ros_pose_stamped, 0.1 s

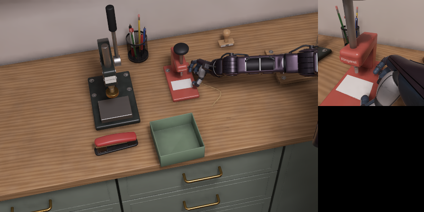R 647 -196 42, 44 44 -78, 70 -71 0, 32, tips 13 8 92, 13 69 92, 5 37 57, -8 35 50, -18 34 45. Camera -42 943 1460, 38 -52 -76, -83 -55 -4
pose: {position: {x: 0.6467, y: -0.1962, z: 0.0419}, orientation: {x: -0.874, y: -0.356, z: -0.304, w: 0.125}}
gripper: {position: 0.0323}
thumb: {thumb_x: 0.0129, thumb_y: 0.0081, thumb_z: 0.0917}
index: {index_x: 0.0126, index_y: 0.0695, index_z: 0.0918}
middle: {middle_x: 0.0053, middle_y: 0.0366, middle_z: 0.0568}
ring: {ring_x: -0.0077, ring_y: 0.0347, ring_z: 0.0500}
little: {little_x: -0.0184, little_y: 0.0336, little_z: 0.0446}

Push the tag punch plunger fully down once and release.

pose: {position: {x: 0.6316, y: -0.2133, z: 0.0876}, orientation: {x: -0.873, y: -0.342, z: -0.322, w: 0.127}}
gripper: {position: 0.0254}
thumb: {thumb_x: 0.0128, thumb_y: 0.0132, thumb_z: 0.0912}
index: {index_x: 0.0131, index_y: 0.0647, index_z: 0.0918}
middle: {middle_x: 0.0053, middle_y: 0.0367, middle_z: 0.0623}
ring: {ring_x: -0.0087, ring_y: 0.0338, ring_z: 0.0558}
little: {little_x: -0.0173, little_y: 0.0328, little_z: 0.0499}
